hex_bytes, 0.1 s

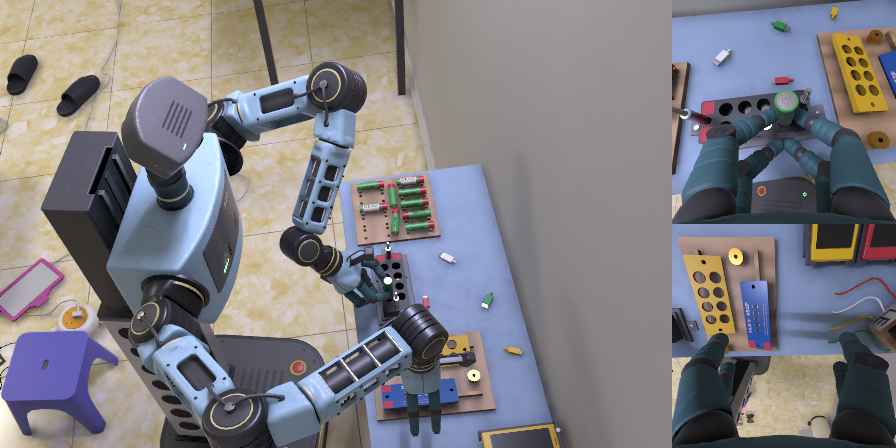R 35 1257 565, 0 100 0, 8 0 -100, 112, tips 19 -66 131, 19 66 131, -19 66 131, -19 -66 131. L -33 1351 837, 64 77 -3, -5 1 -100, 14, tips 19 16 131, 19 -14 130, -19 -6 130, -19 6 130. Base. Camera 1411, -7 80 60, 100 9 0

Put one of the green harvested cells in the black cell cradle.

8008008008008008000008008008008008008008008008008008008007E97FE811800800800FFF80080080080080080D8007F180E80080380F800800800
